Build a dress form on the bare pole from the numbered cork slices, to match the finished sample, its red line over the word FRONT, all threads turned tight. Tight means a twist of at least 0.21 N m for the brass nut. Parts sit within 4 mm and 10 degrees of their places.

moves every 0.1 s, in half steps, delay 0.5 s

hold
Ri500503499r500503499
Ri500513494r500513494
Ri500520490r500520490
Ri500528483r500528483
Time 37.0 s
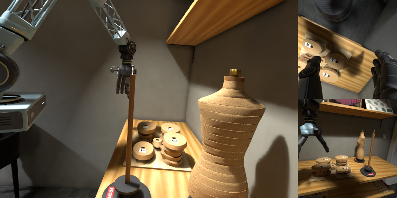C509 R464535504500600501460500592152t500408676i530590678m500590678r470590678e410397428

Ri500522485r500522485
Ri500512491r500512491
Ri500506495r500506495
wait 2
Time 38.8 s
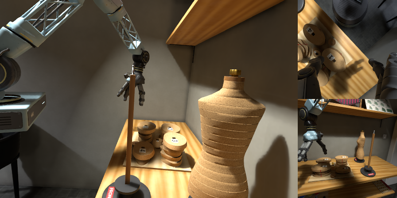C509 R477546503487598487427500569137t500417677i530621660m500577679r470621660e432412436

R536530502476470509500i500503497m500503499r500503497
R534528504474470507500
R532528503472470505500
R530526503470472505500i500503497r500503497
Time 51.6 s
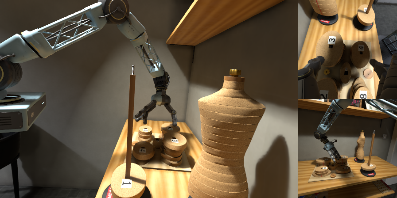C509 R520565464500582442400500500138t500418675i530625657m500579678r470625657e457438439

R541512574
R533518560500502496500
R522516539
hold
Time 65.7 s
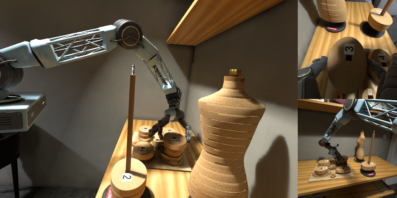C509 R538580447498571429400500503112t500429676i530624658m500565678r470624658e472461435

R494414492t500518501i500492505m500474499r500492505
R487400481t500516501i500492505m500477499r500492505
R475398469500498500500t500514501i500492505m500479500r500492504
R466402458t500513501i500494503m500480500r500491504e460412454
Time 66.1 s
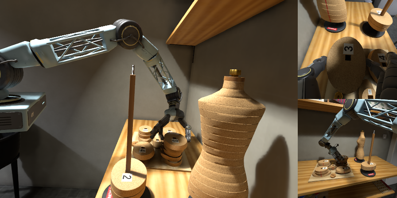C509 R538579447498571429400500503110t500429677i530614665m500562679r470614665e472460435

R464404452i500497501m500481500r500493503
R464406448500500502500t500512501i500498500
R462406448500498502500t500514501i500497501m500480500
R460406450t500521500m500471498r500501500
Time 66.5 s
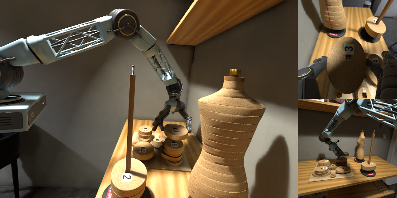C509 R537564445498571429400500503110t500430676i530605672m500563678r470604672e468449432

R462406448t500531500m500457495
R462408448500500502500t500532500m500454494
R462408450i500499501r500499501
R462406450498498500500t500532499i500498501
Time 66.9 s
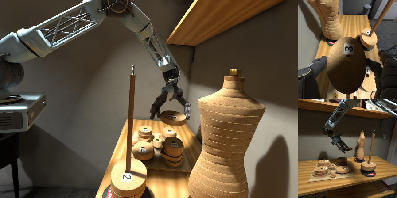C509 R530545436500571429400501501111t500430676i530599675m500564678r470595675e458431423

R464406450
R462406448
R460408448500500502500
R459412444500498502500
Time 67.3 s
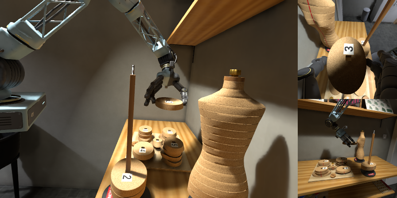C509 R522526426501571430400500499110t500430676i530596675m500563678r470596675e446415414

R455420438
R449430430
R443442423498498500500
R440458419
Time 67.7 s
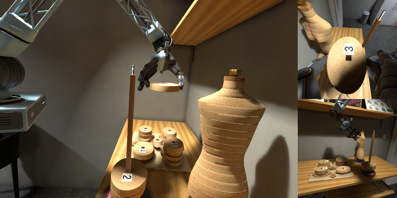C509 R515507415502571429400501498109t500431676i530595676m500564678r470595676e430403407

R436472417
R441484423500500502500
R451492434
R466498456
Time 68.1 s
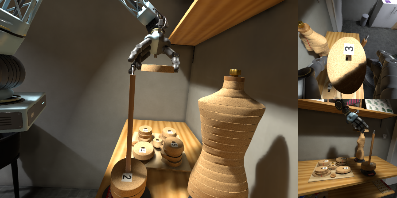C509 R505491403503571430400500496109t500431676i530594676m500564678r470595676e413393401

R485500479
hold
hold
R500500500
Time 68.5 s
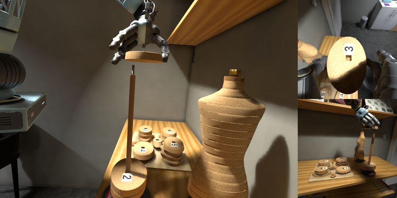C509 R493485386504571429400500495109t500431676i530594676m500564678r470595676e394387396

R498504500
R498524494
R498544490
R500556492
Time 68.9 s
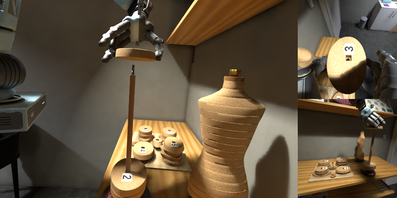C509 R489484381504571429400500495109t500431676i530594676m500564678r470595676e388386395

R500554498500498500500
R500556500
R498564500
R500586500
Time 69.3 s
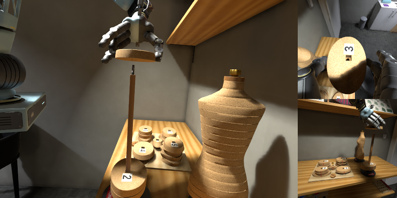C509 R488486380503571429400500495109t500431676i530594676m500564678r470595676e389386395

R498606502e568520497
R500616500
R498618500
R498616502
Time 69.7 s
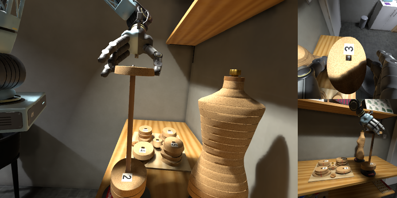C509 R488497379504570429400500494109t500431676i530594676m500564678r470595676e395387395

R498616502
R498616500
R498616502
R498616502
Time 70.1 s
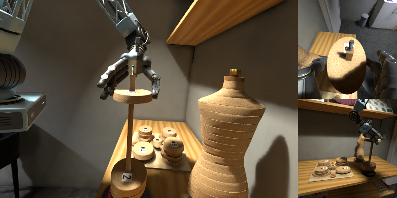C509 R488518379504570429400500495109t500431676i530594676m500564678r470595676e408391395

R498616500e590564508
R498608500e584564508
R498596500
R496578502
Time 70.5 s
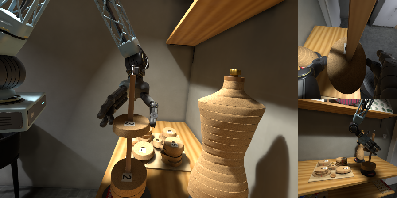C509 R489541379504570429400500495109t500431676i530594676m500564678r470595676e426400397

R496560500t500523500m500465497
R498536500t500508501m500488501
R498518500t500501500m500501500
Rt500500501m500501500
